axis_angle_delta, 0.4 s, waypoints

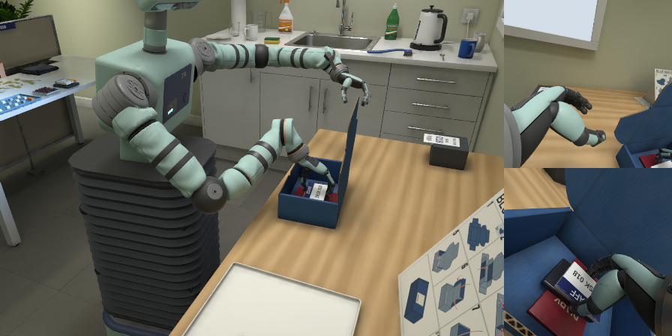R 534 -10 39, 2 1 -100, 100 -8 2, 55, tips 13 7 104, 18 74 105, 3 75 105. L 612 251 232, 6 -81 -58, -100 -7 1, 43, tips 13 -12 104, 17 -67 105, 3 -68 105. Base. Camera 615 -1030 658, -23 85 -48, 97 26 -1

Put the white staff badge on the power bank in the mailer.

right position: -0.2 -1.4 6.3; rotation: -0.08 0.11 -0.99 1.0; gripper: 6.7; thumb: 0.0 -0.8 0.0; index: 0.0 0.6 0.0; middle: 0.0 0.6 0.0
left position: 0.0 0.0 0.0; rotation: 1.00 0.00 0.00 0.1; gripper: 4.3; thumb: 0.0 0.0 0.0; index: 0.0 0.0 0.0; middle: 0.0 0.1 0.0
base: 0.0 0.0 0.0
